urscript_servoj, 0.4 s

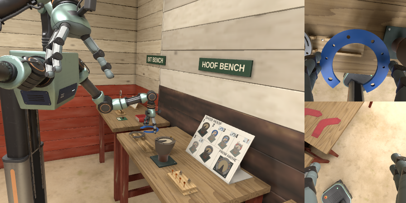R joints 42 100 113 -92 112 -46, 371 -541 636, 33 -34 -88, -54 -83 12, 126, tips 0 -75 146, 12 74 147, -12 74 147. L joints 27 21 79 20 -107 113, 545 383 167, 0 0 -100, 45 -89 0, 123, tips 0 71 146, 12 -68 147, -12 -70 147. Torso joints 840. Base. Camera 504 -986 675, 3 97 -22, 100 -2 4
servoj([0.7335, 1.7516, 1.9638, -1.6076, 1.9618, -0.7966]) # right
rq_move(0) # right
set_thumb([0.000, -0.075, 0.146]) # right
set_index([0.012, 0.074, 0.147]) # right
set_middle([-0.012, 0.074, 0.147]) # right
servoj([0.4755, 0.3651, 1.3820, 0.3404, -1.8647, 1.9638]) # left
rq_move(6) # left
set_thumb([0.000, 0.071, 0.146]) # left
set_index([0.012, -0.068, 0.147]) # left
set_middle([-0.012, -0.070, 0.147]) # left
set_torso([0.840])
set_base([0.000, 0.000, 0.0000])

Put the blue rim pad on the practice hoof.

servoj([0.7349, 1.7512, 1.9641, -1.6073, 1.9631, -0.7966]) # right
servoj([0.6481, 0.1521, 1.2481, 0.1299, -1.8946, 2.0324]) # left
rq_move(36) # left
set_thumb([0.000, 0.053, 0.150]) # left
set_index([0.012, -0.056, 0.150]) # left
set_middle([-0.012, -0.056, 0.150]) # left
set_base([0.000, 0.000, -0.0002])
